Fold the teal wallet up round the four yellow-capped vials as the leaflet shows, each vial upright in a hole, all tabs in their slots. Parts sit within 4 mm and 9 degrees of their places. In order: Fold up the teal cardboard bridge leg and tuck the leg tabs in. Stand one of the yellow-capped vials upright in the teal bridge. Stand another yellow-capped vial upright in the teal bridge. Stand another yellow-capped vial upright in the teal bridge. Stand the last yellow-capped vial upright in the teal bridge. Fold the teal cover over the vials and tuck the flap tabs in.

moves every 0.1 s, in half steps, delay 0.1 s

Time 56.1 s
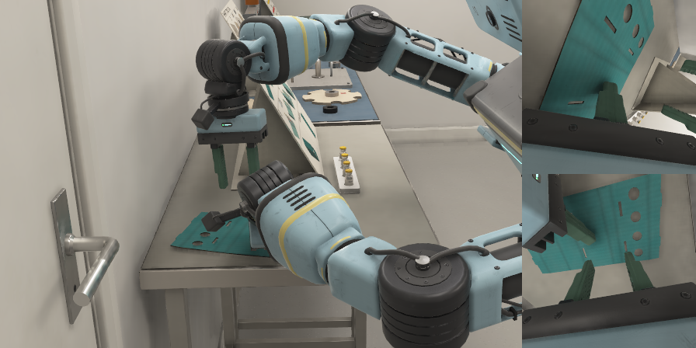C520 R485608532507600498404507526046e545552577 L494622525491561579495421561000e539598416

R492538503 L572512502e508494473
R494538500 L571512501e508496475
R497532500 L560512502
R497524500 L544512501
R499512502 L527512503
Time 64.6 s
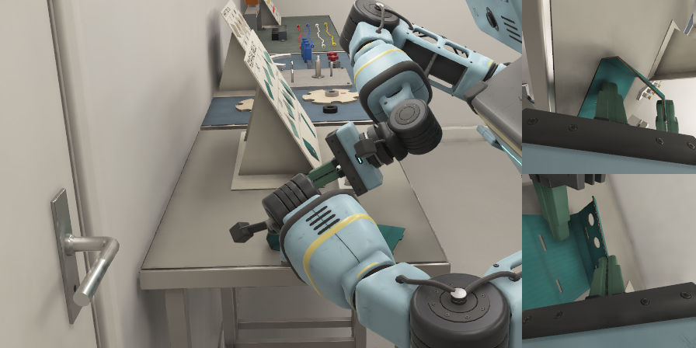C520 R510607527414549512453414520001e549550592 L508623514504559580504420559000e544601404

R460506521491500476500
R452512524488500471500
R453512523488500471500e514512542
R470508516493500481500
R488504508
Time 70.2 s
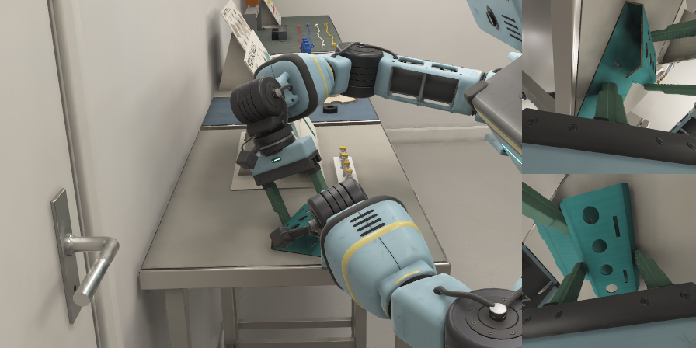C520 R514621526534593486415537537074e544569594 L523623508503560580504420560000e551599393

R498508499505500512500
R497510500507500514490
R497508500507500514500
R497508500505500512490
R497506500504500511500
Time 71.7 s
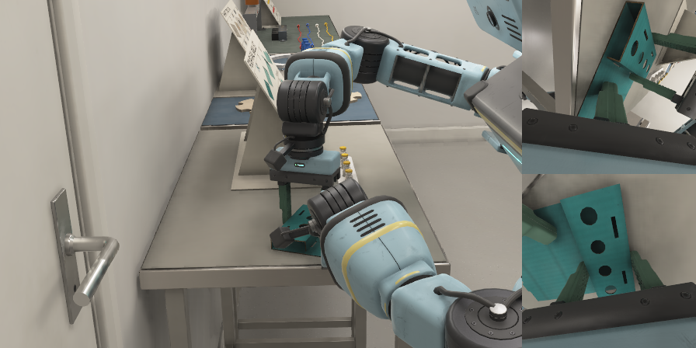C520 R513624526500600500409500540061e546563596 L523623508503560580504420560000e551600393

R503506500
R503508500
R503510500
R500514500
R500518500
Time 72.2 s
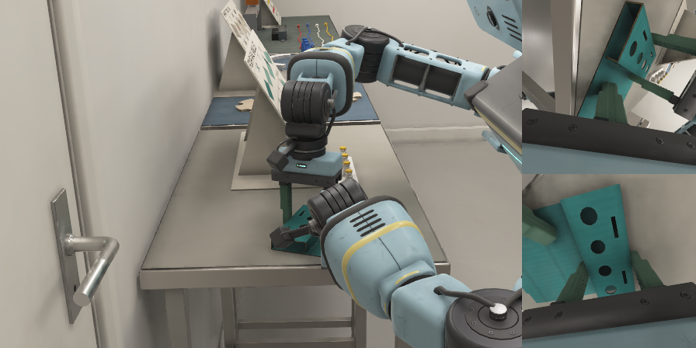C520 R514624526499600501409498540061e546562596 L523623508503560580504420560000e551600393

hold
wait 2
R500508500
R500500500498500499518 L500520500
R500498500 L498514499
R499490502 L498506499
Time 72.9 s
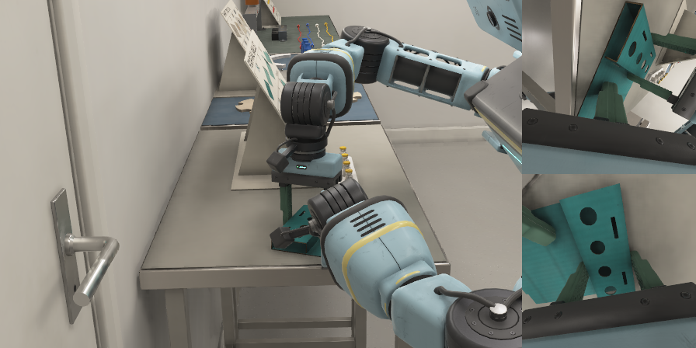C520 R514625526499600501409499540063e546563596 L523623508503560580504420560000e551600393

R499456502 L498492499
R502424504501500498460e514458499 L497474497498502499500
R516432530500498500460 L478450489501514498500
R531462562500498500462 L453440478504528498500
R536486580 L432450472508536497500
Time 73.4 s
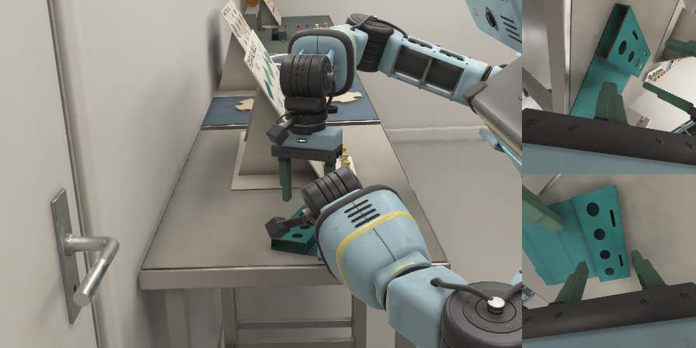C520 R515612529499600500408499540057e549556598 L521617506507561579505420560000e549597394

R538492581 L421464465508536497500
R537494576 L424476462508534497500
R536496571 L430480465507530498500
R534500570e549506559 L439486470505530497500
R534500573 L449490474505532497500
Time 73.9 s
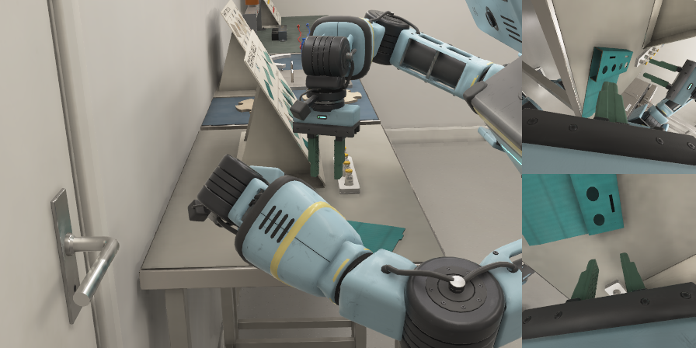C520 R525610550499600500408499540034e561558618 L502607497534554577521416549000e542597408

R536502577 L465494482504526498500
R539506580 L485498492501512498500
R536510571
R526514555
R516514536
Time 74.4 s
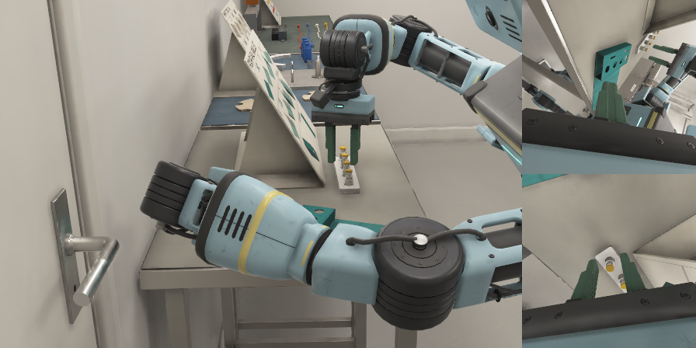C520 R535611570499600500408500540034e577564634 L495605493548550572527413541000e537592422

R508508515500500497500 L497502500500500500500
hold
hold
hold
R503512500502502501496
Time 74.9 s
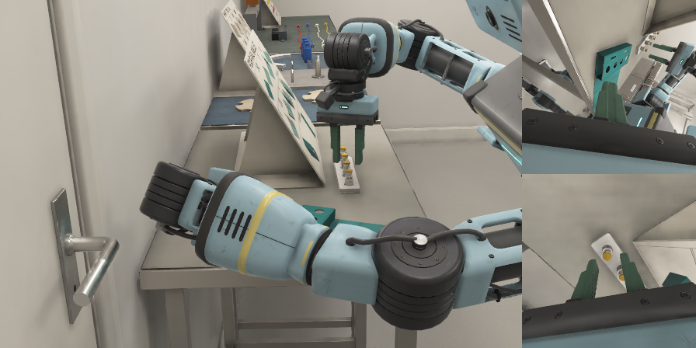C520 R537612575500600500408501540034e581566637 L494606493548550572527413541000e537592422

R506522500
R504526501e504500501
R502526501e505504504
R500516500
hold
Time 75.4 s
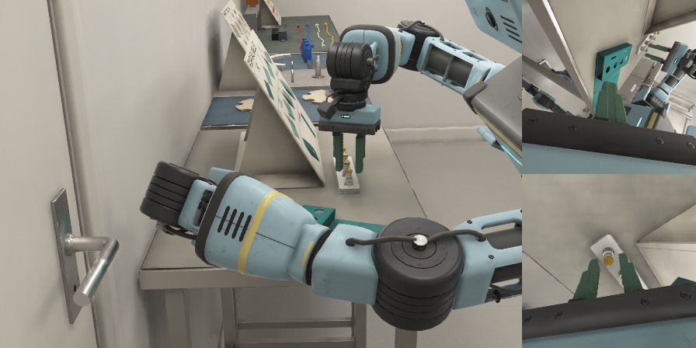C520 R538618575500600501409500540030e582567638 L494606493548550572527413542000e537593422

hold
R500500500500500500479
hold
hold
hold
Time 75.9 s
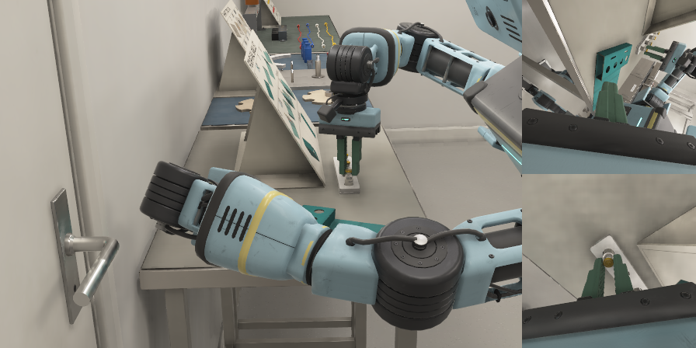C520 R538618575500600500409500540013e582567638 L494606493548550572527413542000e537592422

R500496500
R500470500500500500496
R498446493500500500504
R484448464
R467462431e441456449
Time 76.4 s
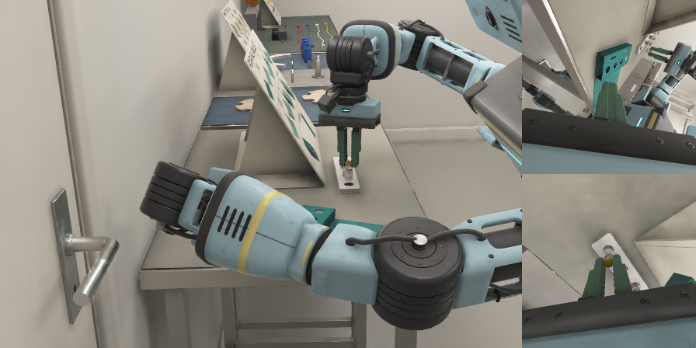C520 R538612574500600500409500541013e581565637 L494606493548550572527413542000e537592422

R459476413
R457484409
R459492408
R457496406
R456498408e445478417
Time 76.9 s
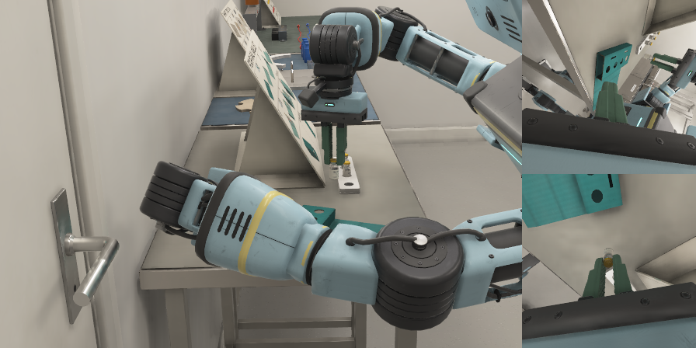C520 R527606552500600501409500541013e563556620 L494606493548550572528413542000e537592422

R456500408
R457504409
R457508409
R457512409
R459518413
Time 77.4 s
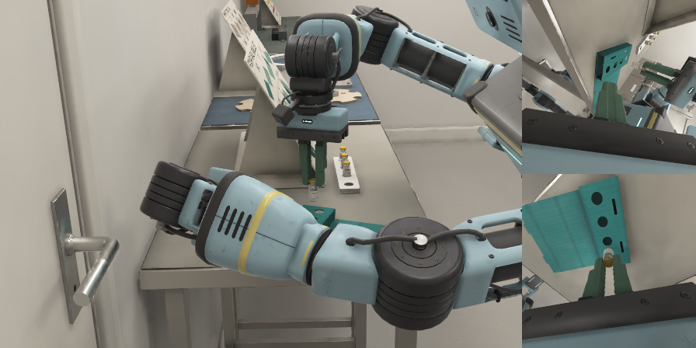C520 R516606527500600501409500541013e549554596 L494606493548550572528413542000e537592422

R467526434
R477530456
R489520479
R497508495
hold
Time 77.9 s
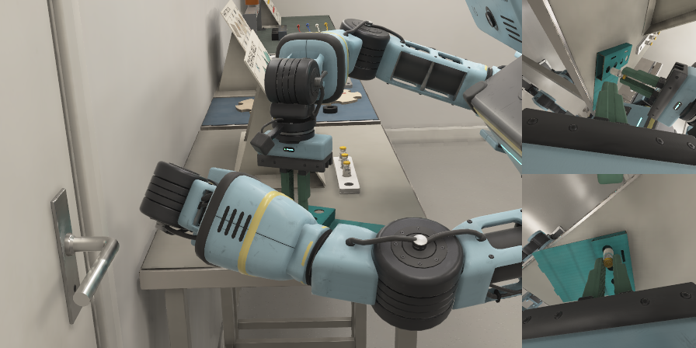C520 R508612511500600501409500541013e543557580 L494606493548550572527413542000e537592422

hold
hold
R503500500
hold
R501504498
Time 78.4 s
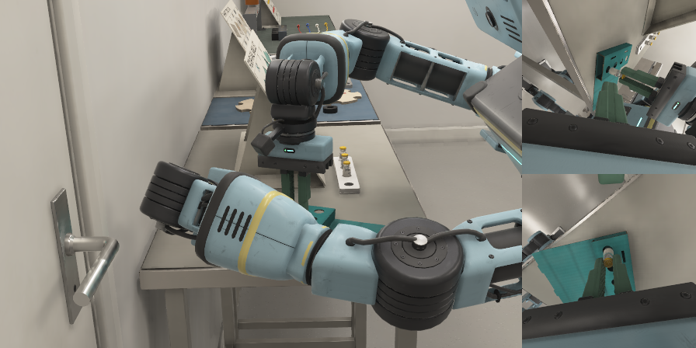C520 R509613511500600501409500540013e543557580 L494606493548550572527413542000e537592422

R500508500
R500512500
R500512500
R500512500
R500512500
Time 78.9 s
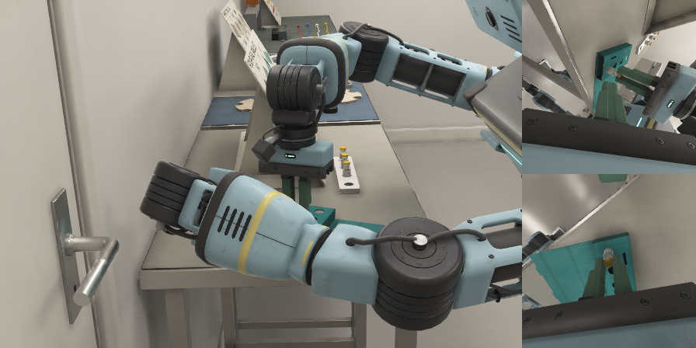C520 R509615511500600500409500540013e543558580 L494606493548550572527413542000e537593422

R500512500e500500500
R500512500e500500500
R500510500
R500512500
R500510500
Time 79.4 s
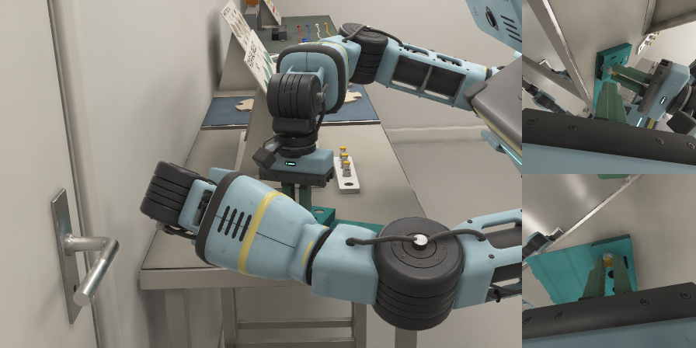C520 R509618511500600501409500541013e543559580 L494606493548550572527413542000e537593422

hold
hold
R500500500500500500517
hold
hold
hold
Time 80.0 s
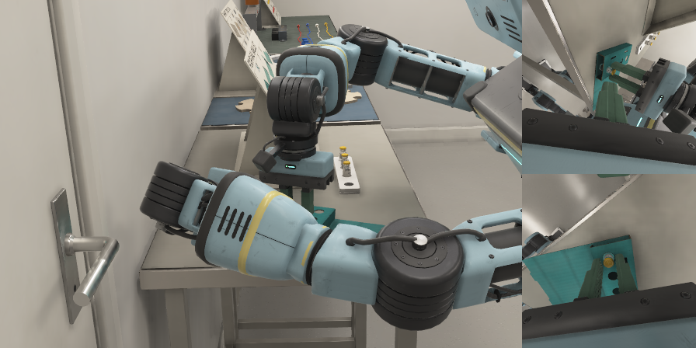C520 R509619511500600501409500541028e542560580 L494606493548550572527413542000e537593422

R500498500
R500482500
R502462504500500500504
R514462536
R526472571
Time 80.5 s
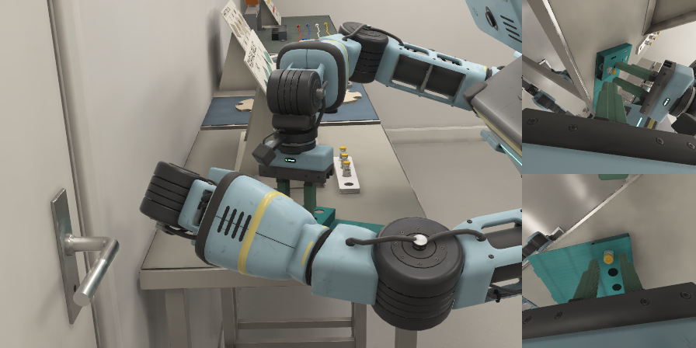C520 R509615512500600501409500540032e543558581 L494606493548550572527413542000e537593422

R534484591e531488589
R537490594e539492592
R537494591e541498587
R536496593e545504585
R536496593e552506586
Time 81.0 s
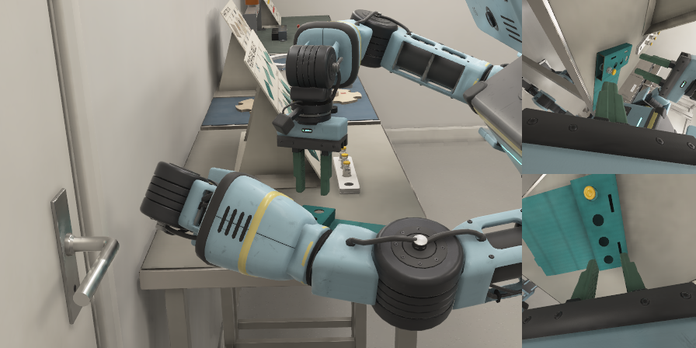C520 R518611534499600500409499541034e552556603 L494606493548550572527413542000e537593422

R537498594
R537498594
R537498594
R536500593
R536502593e572522563
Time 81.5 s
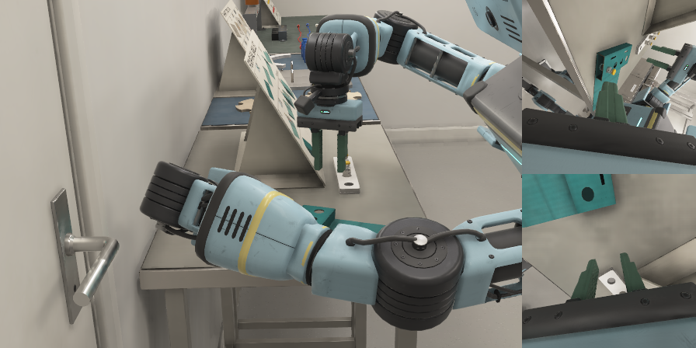C520 R528610560500600500409500541034e568560626 L494606493548550572527413541000e537593422

R536504595e576526559
R536506593e577532555
R529510573e564528540
R520514553
R510510531
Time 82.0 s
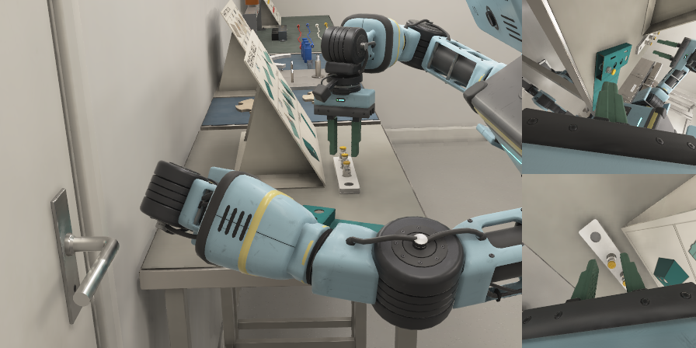C520 R537611584500600500409500541034e587567641 L494605493548550572528413542000e537593422

hold
hold
hold
R501510498498498499496
R503520497
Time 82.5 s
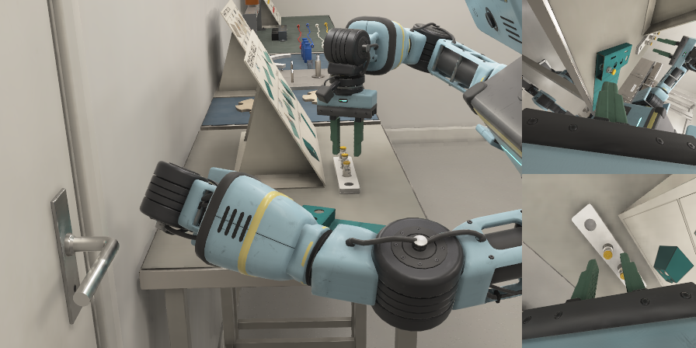C520 R538612587500600500409500541034e591569643 L494606493548550572527413542000e537593422

R501526498
R500526497
R498518499
R500506500
hold
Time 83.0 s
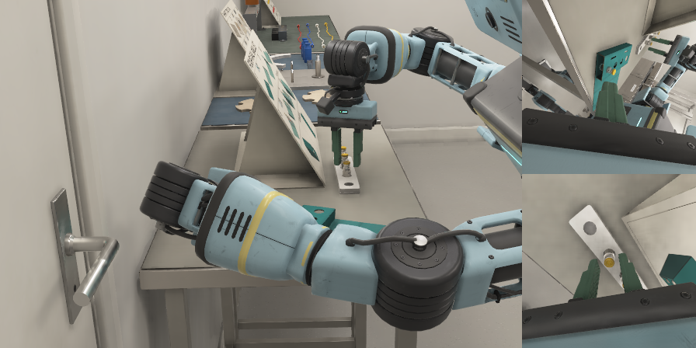C520 R538618587501600500408501540030e591571643 L494606493548550572527413542000e537593422

R500500500500500500479
R500500500
hold
hold
R500496500
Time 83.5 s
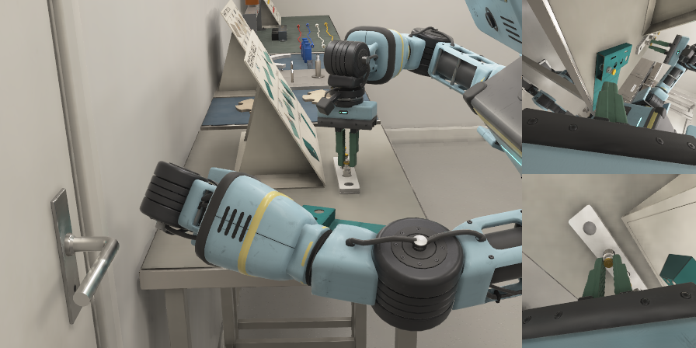C520 R538618587500600500408501540013e591571643 L494606493548550572527413542000e537593422

R500470500500500500496
R498446493500500500504
R486446461
R473460428e438452459
R464474407
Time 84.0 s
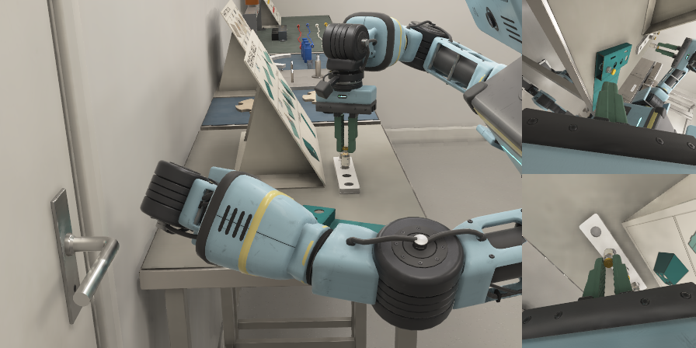C520 R537609581501600500408501540013e587568641 L495605493548550572528413542000e537593422

R461484402
R461492402
R462496400e430468428
R464498402
R464500402
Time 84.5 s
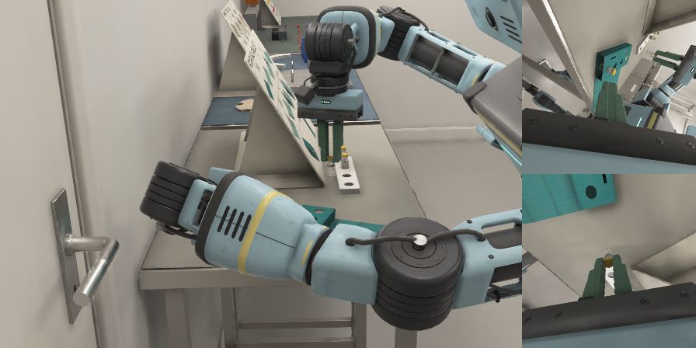C520 R526605555501600500408501540013e567557623 L494606493548550572528413542000e537593422

R461504402
R461506402
R463510403e453492411
R464518407e459496411
R473526428
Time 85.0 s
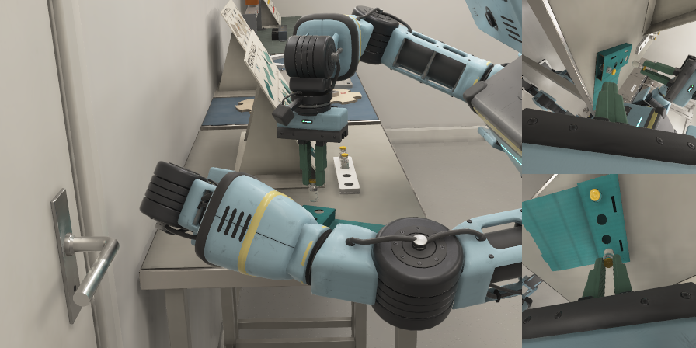C520 R516607528501600500408501540013e551554600 L494605493548550572528413542000e537592422

R483530453
R490520478
hold
R500500500
hold
hold
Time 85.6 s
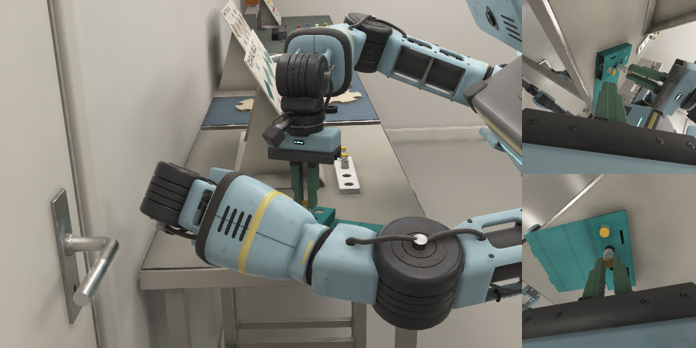C520 R513612519500600500408500540013e546556589 L494606493548550572527413542000e537592422

R499502502
R497504500
R497508500
R500510500
R500512500
R500512500
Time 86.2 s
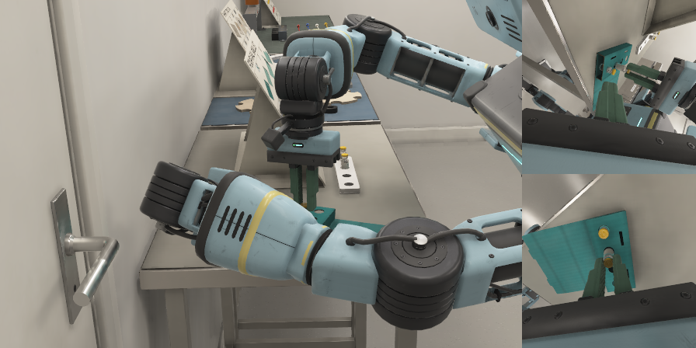C520 R512613519500600500408500540013e546556589 L494606493548550572527413542000e537592422

R500512500
R500512500
R500512500
R500510500
R500510500
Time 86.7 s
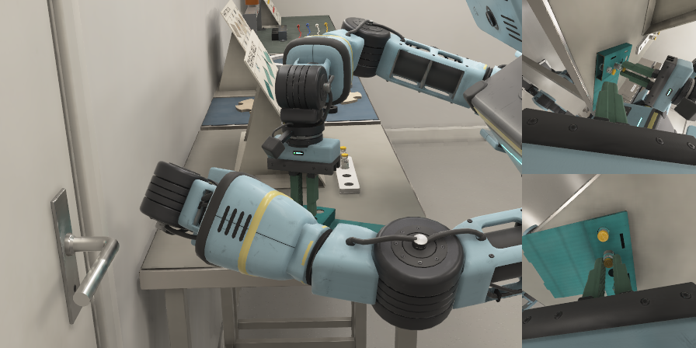C520 R512617519500600500408500540013e545558589 L494606493548550572527413542000e537592422

R500512500
R500510500
hold
hold
R500500500500500500517
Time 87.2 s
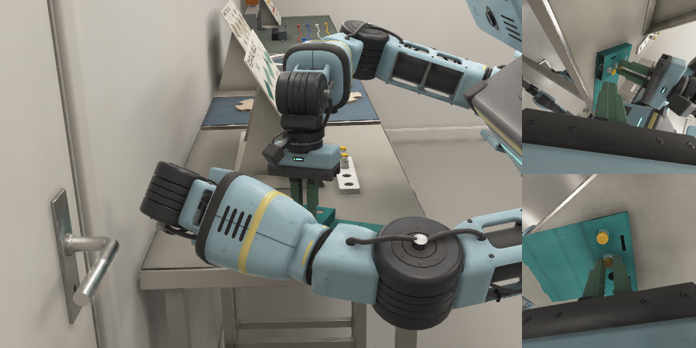C520 R512619519500600500408500540013e545559589 L494606493548550572527413542000e537592422

hold
hold
hold
R500492500
R500474500
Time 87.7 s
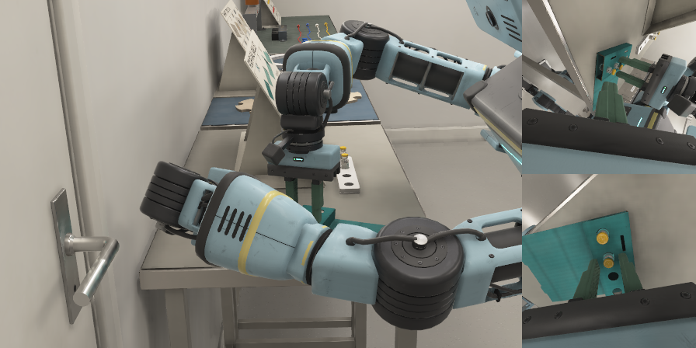C520 R512619519500600500408500540030e545559589 L494606493548550572527413542000e537592422

R505462515500500500504
R518466553
R527478585e536490580
R532486597e545490588
R533492598
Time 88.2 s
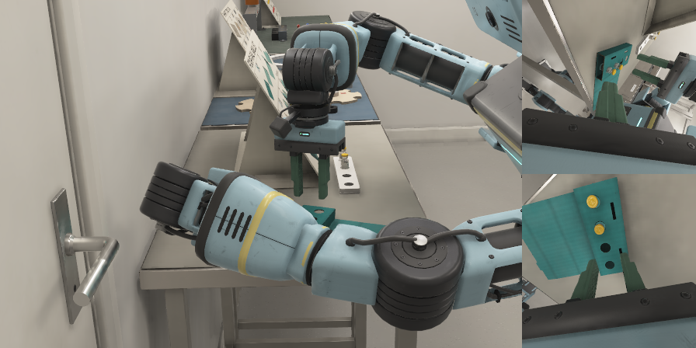C520 R516611532500600500408500540034e550556599 L494606493548550572527413542000e537593422

R533494598
R532496600
R532496600
R533498598e567516572
R532498597e571518568
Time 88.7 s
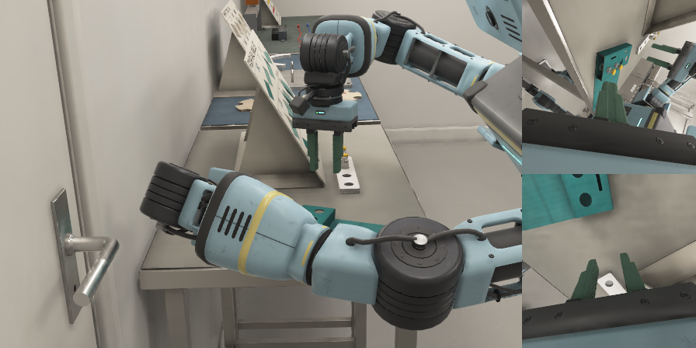C520 R525610559500600499408500540034e565559622 L494606493548550572527413542000e537592422

R533498598e574526565
R533502598e576528559
R533504598
R532506597e572544545
R530508590e568548538
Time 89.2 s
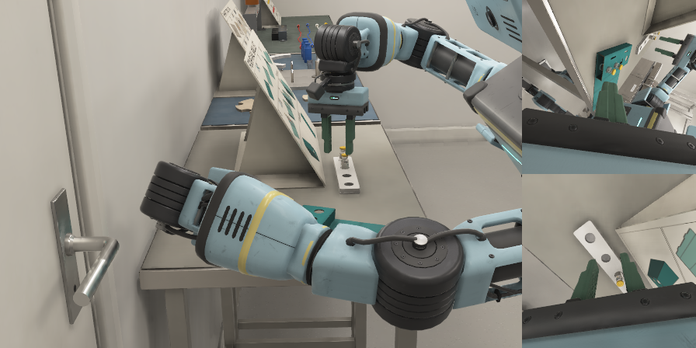C520 R534610586500600499408500540034e585566640 L494606493548550572527413542000e537592422

R524512572
R514512547
R506508521
hold
R500500500
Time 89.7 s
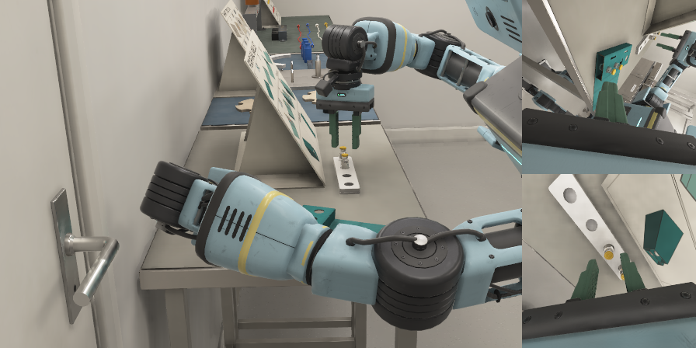C520 R539613600500600500408501540034e598574646 L494606493548550572527413542000e537593422

hold
R500504500502502501496
R500512500
R500520500
R498526499
R498524499
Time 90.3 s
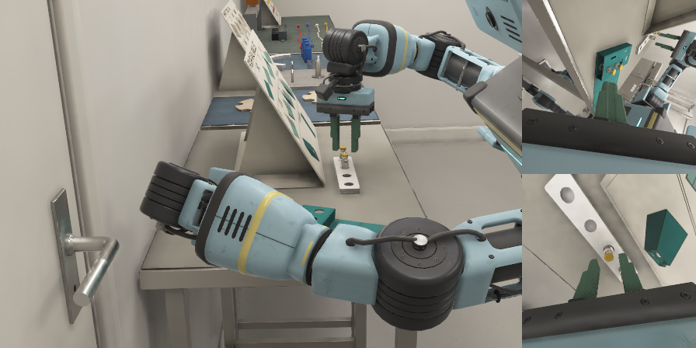C520 R539615600500600500409500541030e598575646 L494606493548550572527413542000e537593422

R500514500
hold
hold
R500500500500500500479
hold
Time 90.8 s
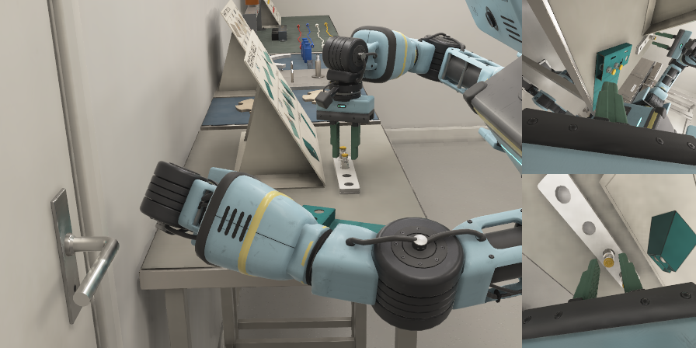C520 R539618599500600500409500541030e599576646 L494606493548550572527413542000e537593422

hold
hold
hold
hold
R500488500500500500496
R500462500500500500504
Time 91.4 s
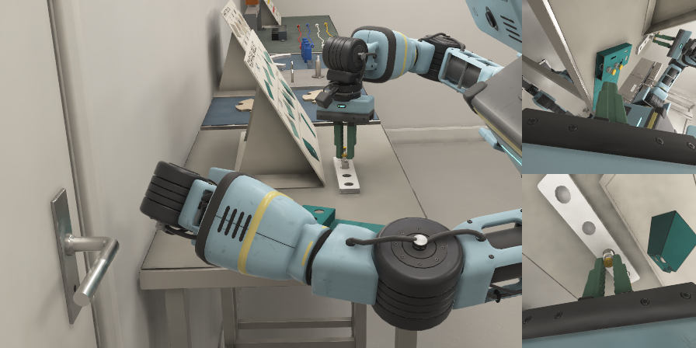C520 R539618600500600500409500541013e599576646 L494606493548550572527413542000e537593422

R496444486
R487452454
R477466426e440456471
R472480414
R472486411
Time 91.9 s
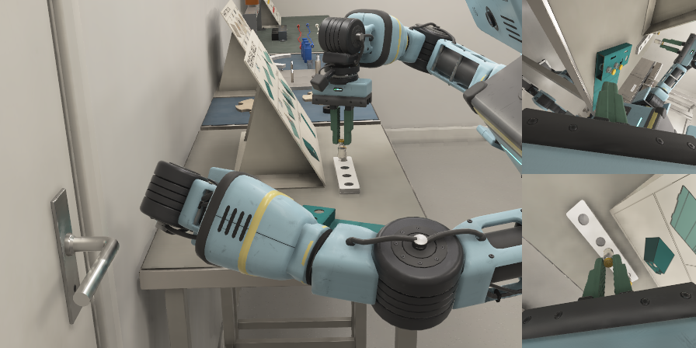C520 R535607588500600501409500541013e590569643 L494606493548550572527413542000e537592422

R470494410
R470496410499500502500
R471496408e436474446
R471498408e438472440
R470500410e439478436
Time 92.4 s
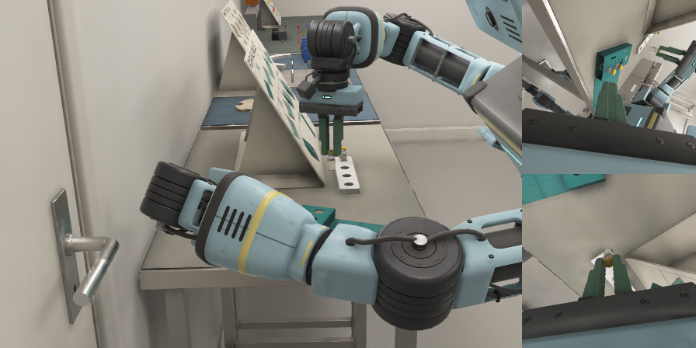C520 R527605564500600501409500541013e571561629 L494606493548550572527413542000e537592422

R470504410e442484433
R472506411e446486428
R472508411e450488427
R472514411
R473520418
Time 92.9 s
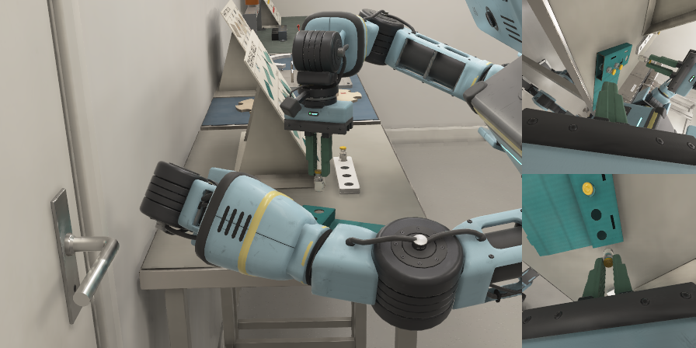C520 R520607539500600501409500541013e555556610 L494605493548550572528413542000e537592422

R481526440
R489524464
R495514485
hold
hold
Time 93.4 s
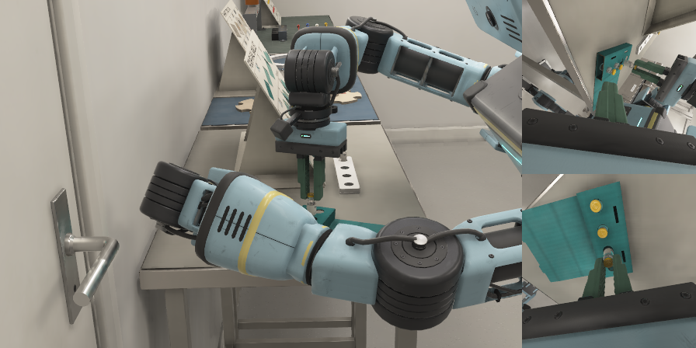C520 R516612528499600500409499541013e548558597 L494606493548550572527413542000e537592422

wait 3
R502504501
R503506500
R501510498
R500510500
R500512500
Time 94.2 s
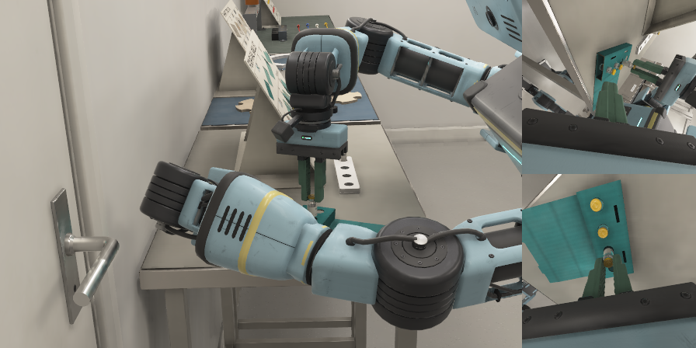C520 R516613528499600500409499541013e548559598 L494606493548550572527413542000e537592422

R500512500
R500512500
R499510502
R499510502
R500512500
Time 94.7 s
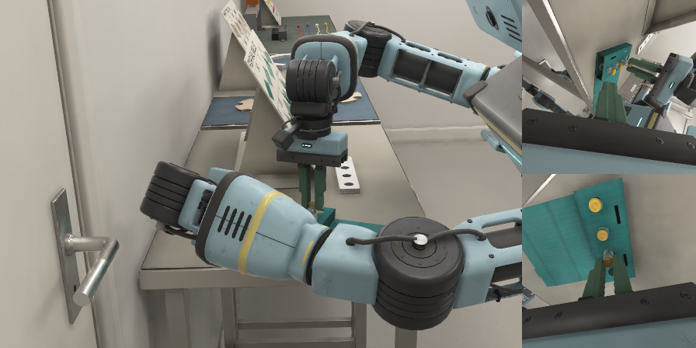C520 R516616528500600500409499541013e548560598 L494606493548550572527413542000e537592422

R501512498
R500512500
R500508500
hold
R500500500
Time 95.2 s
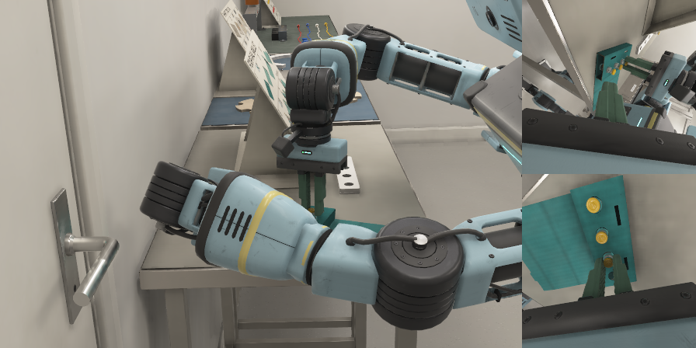C520 R516619528500600500409500541013e547562598 L494606493548550572527413542000e537592422

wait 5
R500500500500500500517
hold
hold
hold
R500494500
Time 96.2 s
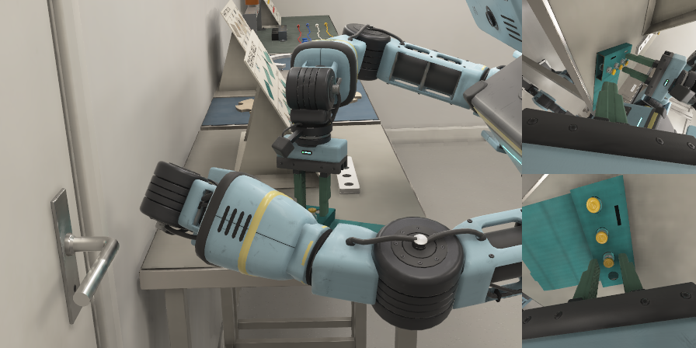C520 R516619528500600500409499541030e547562598 L494606493548550572527413542000e537592422

R500476500
R504462511500500500504
R515466550
R524476588
R528486604
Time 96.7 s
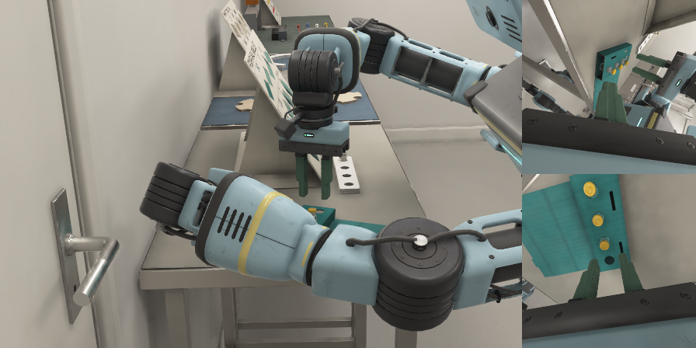C520 R518612535499600500409499541030e550559602 L494606492548550572527413541000e537592422

R528492604e559508587
R528494602e565506581
R528494602
R529496603
R528498604
